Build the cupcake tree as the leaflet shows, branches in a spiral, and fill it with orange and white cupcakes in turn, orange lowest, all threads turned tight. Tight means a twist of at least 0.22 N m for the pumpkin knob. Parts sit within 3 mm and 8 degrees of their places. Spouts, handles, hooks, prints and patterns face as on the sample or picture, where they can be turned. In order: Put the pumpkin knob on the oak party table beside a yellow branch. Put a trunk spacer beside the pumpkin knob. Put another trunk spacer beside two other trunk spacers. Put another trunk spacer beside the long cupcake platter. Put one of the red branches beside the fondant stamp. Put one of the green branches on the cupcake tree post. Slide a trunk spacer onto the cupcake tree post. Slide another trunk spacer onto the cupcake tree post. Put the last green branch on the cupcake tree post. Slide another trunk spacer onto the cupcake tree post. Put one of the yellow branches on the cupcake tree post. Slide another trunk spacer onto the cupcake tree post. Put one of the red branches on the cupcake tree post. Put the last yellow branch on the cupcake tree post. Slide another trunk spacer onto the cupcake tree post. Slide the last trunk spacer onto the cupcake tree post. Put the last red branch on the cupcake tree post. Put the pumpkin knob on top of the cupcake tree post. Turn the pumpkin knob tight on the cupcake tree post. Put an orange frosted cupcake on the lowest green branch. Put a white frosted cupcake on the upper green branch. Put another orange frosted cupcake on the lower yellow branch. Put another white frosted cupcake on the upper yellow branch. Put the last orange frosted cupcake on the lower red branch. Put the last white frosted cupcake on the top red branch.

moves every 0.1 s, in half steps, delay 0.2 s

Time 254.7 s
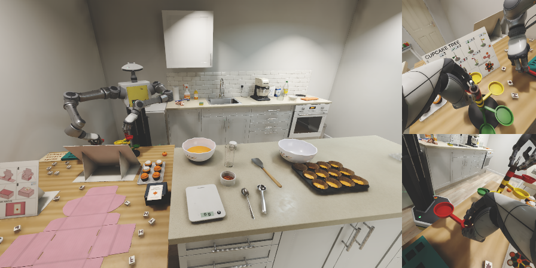C524 R277663567484592535592500540019t516532634i525568635m506567635r489547560e228573603 L347635571469595506518500598022t515469634i527429636m507433635r489453560e421584666

R540404507500554500500t501521494i499489497m500489496e461448539 L598504568500504500500t498511500i499488500m500487500r500503508e577498565
R545410507500554500500t501521494 L592518574500504500500t498512500i500489500m500488500r500502507e574510571
R549416506502554499500t501520494 L587526577500504500500t498512500i500489500m500488500e569516574
R555422508501552497500t500517494i498490497m499490495 L585534576503506501500t498512500i500489500m500489500e561512573
R562426508499552498500t500514495i498492497m499491496 L581538579503506501500i500492500m500492500r500500501
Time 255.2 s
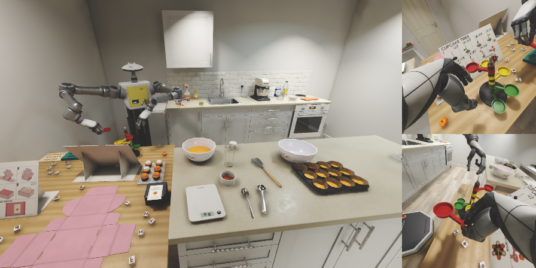C524 R288636568503592539600501491019t516533634i526568635m507568636r489547560e215557614 L373633585469595506520501598050t513483634i525416635m507416635r489456568e443582683

R569430508500554500500t500512497i499493498m499492497 L580538580t499504500
R579438511500554500500t500514496m500492497 L579540582500504500500
R586448512499552498500t500517495i499491497m500491496 L577542584
R596460512499550498500t500517495 L576544582503504501500e534502578
R603476512499548498500t500517495 L575544580503504501500
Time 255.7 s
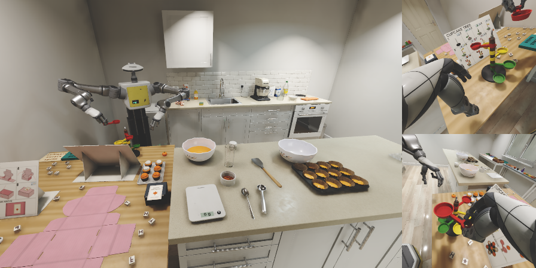C524 R307616569521592533583501444019t516532634i526568635m506567635r489547560e210551622 L396643606469595507524501597073t511494634i526405635m507405635r489457571e459587706

R607500512499546498500t500516495i498492498 L575542580502504499500
R603520512499542498500t500516495 L571540578
R586534512496534498500t500516495 L562528567500502500500
R560536509496524498500t500516496 L544516550
R527522504t500515496m500492497 L518506524
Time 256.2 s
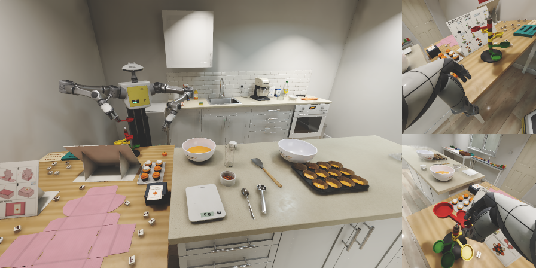C524 R332612570532592522554501416019t516532634i526568635m507567635r489547560e220554611 L415654626470595508527500596073t511494634i526405635m507405635r489457571e468588729

Rt500515496i499492498 L502500506
Rt499511497i500495498m500494497
Rt499509498m500495498
Rt499508498i499496499
Rt499509498
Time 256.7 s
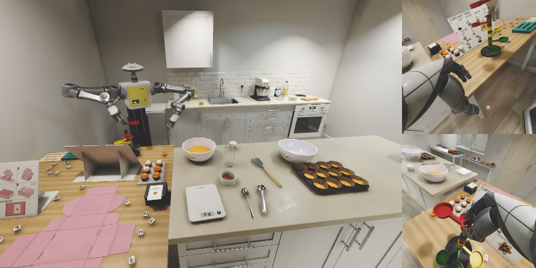C524 R342618571536592516542500409019t516532634i526568636m507567635r489547560e226559606 L423658634469595508528500596073t511494634i526405635m507405635r489457571e469587736

R499500503t499510497
Rt499510498
Rt499509498
Rt499508498
Rt499508498
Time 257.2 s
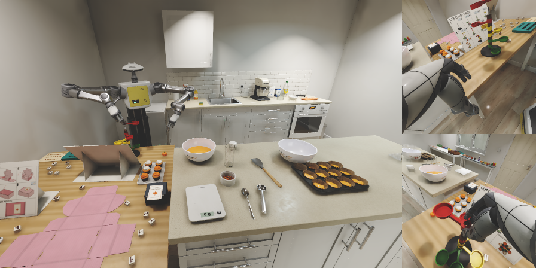C524 R342618571535592516542500409020t515532634i526568636m507567635r489547560e226559606 L423658634469595509528500596073t511494634i526405635m507405635r489457571e469587736

R499500503t499507498m499496498
R498508501501504497500t499507498i500496499
R497516502498508494500t499507498
R495520503498506494500t499509498e503510498
R497522502t499510497i499495498m500495498
R499524503t499510497
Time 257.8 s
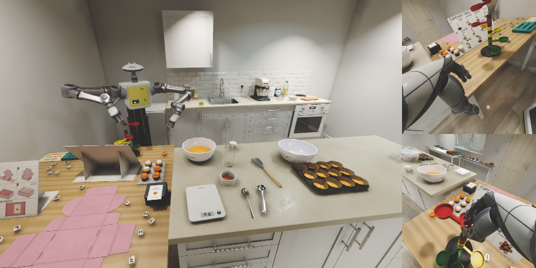C524 R342620571538591515539499408020t515531634i526568636m506567635r489547560e225561606 L423658634470595509528500596073t511494634i526405635m507405635r489457571e469587736

R499524503t499510497
R499524503t499512497i499494499m500494498
R499522503t500514496i499493498m500493497
R499522503t500515496
R499522503t499514496
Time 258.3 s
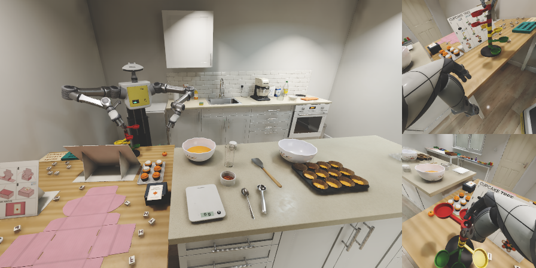C524 R342627571539591514538498408020t516532634i526568635m506567635r489547560e226563605 L423658634470595509528500596073t511494634i526405635m507405635r489457571e469587736

R500514504t499513496
Rt499513497
R500500504t499516496i499492498m500492497
Rt500518495i498491497m500490496
Rt500519494i498490497
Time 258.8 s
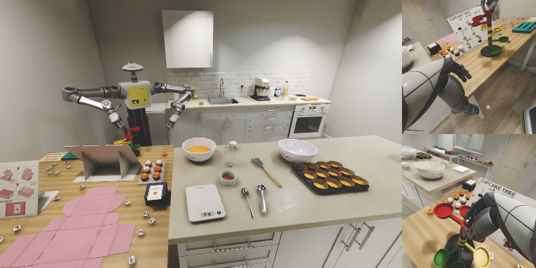C524 R342631571539591514538498408019t516532634i526568635m507567635r489547560e226566604 L423658633470595509528500596073t511494634i526405635m507405635r489457571e469587736

Rt500517495i498491497
Rt499516495
Rt499511497i499494498m499493497
Rt500503499i500498499m500498499
Rt500499500i500501500m500501500
hold
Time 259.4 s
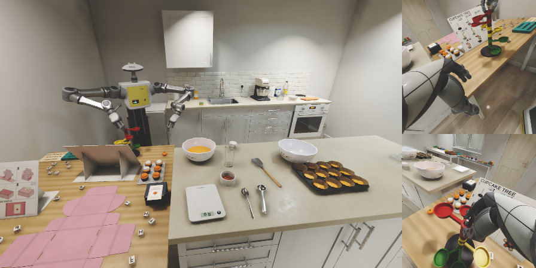C524 R342632571539591514538498408019t516532634i526568635m507567635r489547560e226566604 L423658634470595509528500596073t511494634i526405635m507405635r489457571e469587736

Ri500501500m500501500
Rt500499500i500501500m500502500
Rt499497500i500503500m500504500
R501498502t499492500i500507500m500510500r500498504
Rt498490500i500510500m500514500r500499505
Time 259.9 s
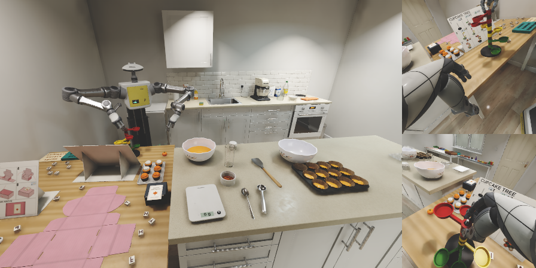C524 R342632571539591514538498408023t515530634i526570635m507569635r489547560e226566604 L423658634470595509528500596073t511494634i526405635m507405635r489457571e469587736

Rt498489500i500511500m500512500r500499506
Rt498489500i500511500m500510500r500499506
Rt498489500i500511500m500509500r500499505
Rt498489500i500511500m500510500r500498504
Rt498489500i500511500m500510500
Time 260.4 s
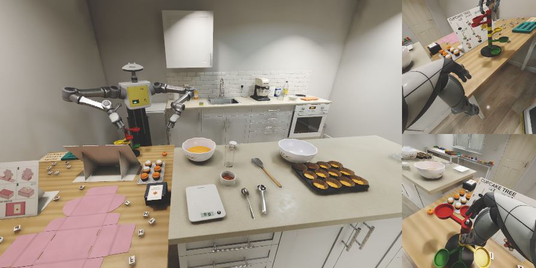C524 R342632571539591514538498408050t513517634i526583636m507585635r489545567e226566604 L423658634470595509528500596073t511494634i526405635m507405635r489457571e469587736

Ri500508500m500508500
Rr500500501
hold
hold
hold
hold
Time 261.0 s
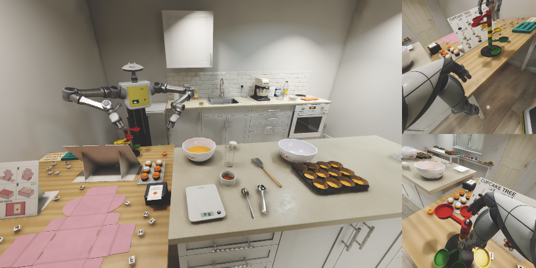C524 R342632571539591514538498408079t511503634i526598636m507598635r489543571e226566604 L423658634470595509528500596073t511494634i526405635m507405635r489457571e469587736

R499496503
hold
R502490503
R516462506499500503500
R537436510
R572434513497502507500
R601450514496502512500e611488450
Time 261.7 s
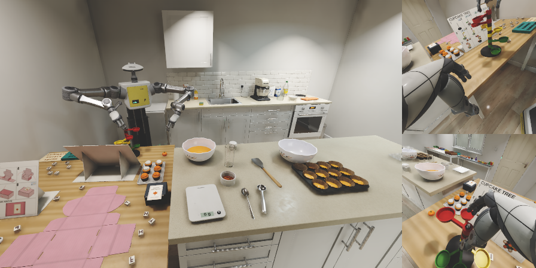C524 R343628571539591514538498408079t511503634i526598636m507599635r489543571e227565604 L423658634470595509528500596073t511494634i526405635m507405635r489457571e469587736

R618482510494502516500e635498447
R620514506492502517500e646512454
R615538505494502516500e651526465
R606554503493502514500e638534478
R598568501493502514500e636544489
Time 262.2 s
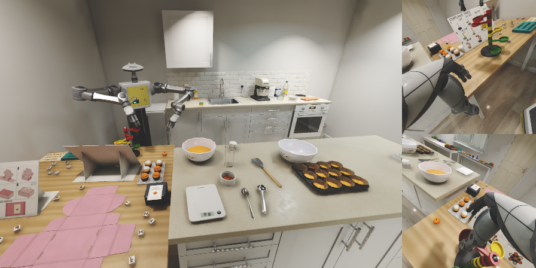C524 R373621572527596510537500407079t511503634i526598636m507599635r489544571e256563592 L423658633470595509528500596073t511494634i526405635m507405635r489457571e469587736

R593576500493502514500e630548500
R588586496493502514500e621550508
R581592493493504512500e616558518
R577594494493504512500e610560527
R568600495493502512500e603566534
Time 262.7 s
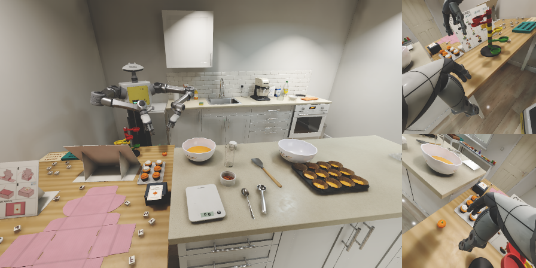C524 R399642571512599505535501406079t511503634i526598636m507599635r489544571e291573589 L423658634470595509528500596073t511494634i526405635m507405635r489457571e469587736

R563604495495500510500e601572542
R556604495494502509500e593574549
R537592495494502506500
R519574497
R505540497497500499500
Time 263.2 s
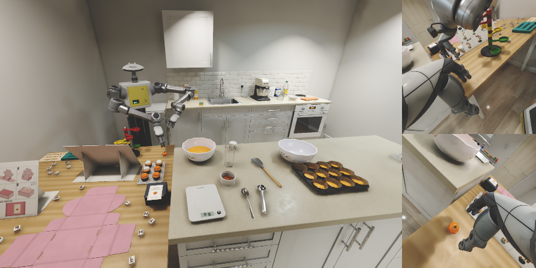C524 R417669569500600501533501406079t511503634i526598636m507599635r489544571e319589599 L423658634469595508528500596073t511494634i526405635m507405635r489457571e469587736

R496514498
hold
hold
hold
hold
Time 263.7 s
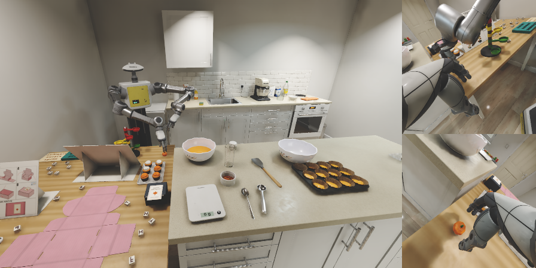C524 R419677568500600500534500406079t511503634i526598636m507599635r489544571e325597603 L423658634469595508528500596073t511494634i526405635m507405635r489457571e469587736

R494498499
R492498498
hold
hold
hold
R501514497t500502500i500497500m500496500
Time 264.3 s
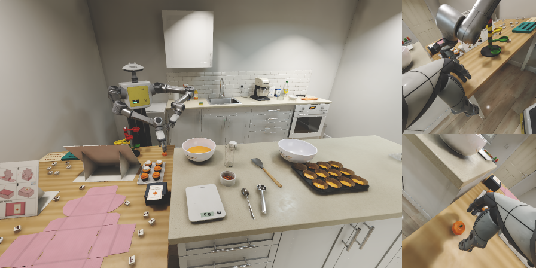C524 R418677568500600500533500406079t511503634i526598636m507599635r489544571e324597603 L423658634469595508528500596073t511494634i526405635m507405635r489457571e469587736

R500532493t501506500i500494500m500493500
R500540493t501509500i500491500m500490500
R500538496t502510500i500490500m500489500
R496536498t502510500i500489500m500489500e516524518
R496532500t502510500i500489500m500489500
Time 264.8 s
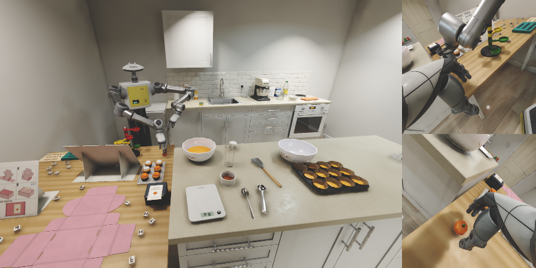C524 R419683567500600500533500406068t512508634i526593636m507592635r489544571e326601605 L423658634469595508528500596073t511494634i526405635m507405635r489457571e469587736

R497518502t502510500i500489500m500489500
Rt502509500i500489500m500489500
Rt502509500i500494500m500495500
Rt500502499i499498499m500499499
Rt500509498i499496498m500498498r500500498
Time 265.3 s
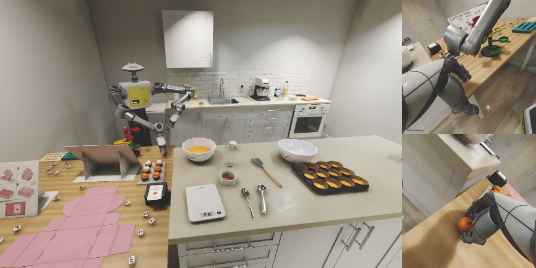C524 R419690566500600500533500406038t514521634i526576636m507576636r489544571e328605607 L423658634469595508528500596073t511494634i526405635m507405635r489457571e469587736

Rt501515497i499493498m500494498r500500497
R496478500500498500500t501517497i499492499m500493498r500500497
R493444500500496500500t501517496i499491498m500492498r500500497
R487414501500486500500t501517496i499489498m499491497r500500497
R479396501500472500500t501517496r500500497e455424455
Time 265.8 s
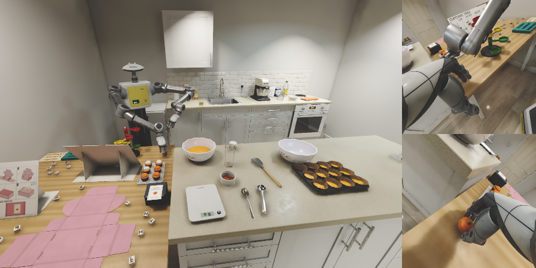C524 R419690567500600500534500406036t514523634i526575635m507575635r489544569e327604607 L423658634469595508528500596073t511494634i526405635m507405635r489457571e469587736

R468392502502462499500t501518497r500500497e441416452
R462396503503456501500t501518496m500492498r500501497
R454400503501452502500t501518496r500501497
R449406502501450502500t501518496m500493498r500501497
R443414503503450501500t501518496e425428479
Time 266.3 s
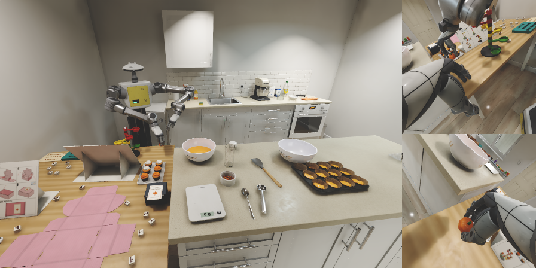C524 R413663567500600499558499418035t514523634i527574636m506573635r489544564e312585595 L423658634469595508528500596073t511494634i526405635m507405635r489457571e469587736

R438420504503450501500t501518496r500501498e425424486
R434424504503450501500t501518496
R431428504502448499500t501518496r500502499
R425434505502448499500t501518496
R421440503501450502500t501518496
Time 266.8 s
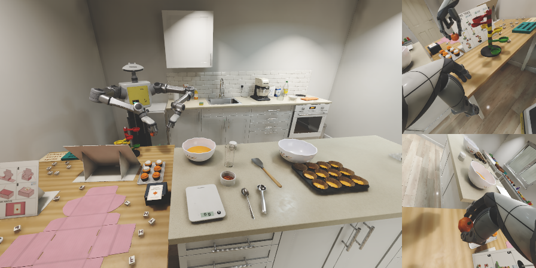C524 R400642568500600499586500450035t514523634i527574636m506573635r489545561e289565590 L423658634469595508528500596073t511494634i526405635m507405635r489457571e469587736

R418444502501450502500t501518496
R416446506503448501500t501518496
R410452508503448501500t501518496
R406458508501450502500t501518496
R398466508501452502500t501518496
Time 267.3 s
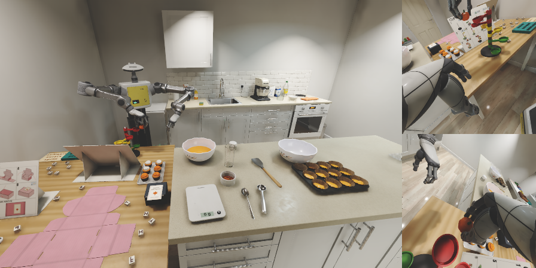C524 R379626569500600499600500495035t514523634i527574636m506573635r489547560e268554592 L423658634469595508528500596073t511494634i526405635m507405635r489457571e469587736

R394476506504456502500t501518496i498490498e443508511
R400488507504462502500t501518496e450508511
R416498506501470502500t501518496e459510510
R443504503501480502500t501518496e477510505
R473502503t501518496e497506499
